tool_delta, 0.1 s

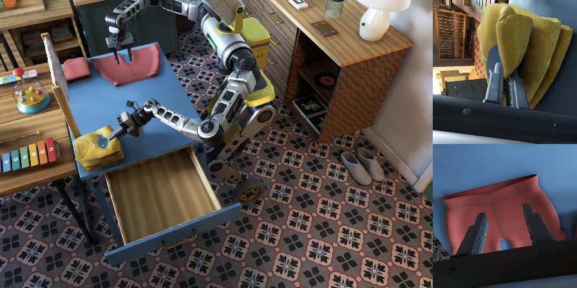R -433 1037 1415, 0 100 0, -92 0 -39, 50. L -416 1095 970, -81 47 -35, 43 88 19, 6. Base. Camera 1949, 0 76 65, 100 0 0

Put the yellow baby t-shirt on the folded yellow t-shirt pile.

R500500501 L500508501502500500499 B500500500
